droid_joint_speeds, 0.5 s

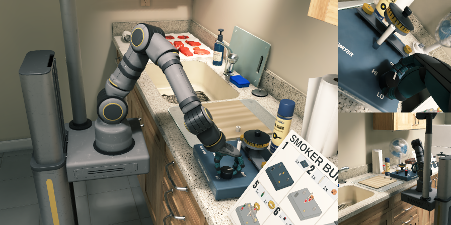R joints 2 23 -59 114 70 50 -96, 376 -287 983, 0 1 -100, 100 -10 0, 31, tips 13 17 104, 20 60 105, 5 60 105. Torso joints 565. Base. Camera 7 -1032 1611, 21 86 -47, 97 -22 4

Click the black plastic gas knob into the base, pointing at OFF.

[0.03, 0.03, 0.04, 0.01, 0.05, -0.01, -0.05, 0.80, -0.001, -0.003, 0.002, 0.000, 0.000, 0.000, 0.000, 0.000, 0.000, -0.001, 0.000, 0.000, 0.000]
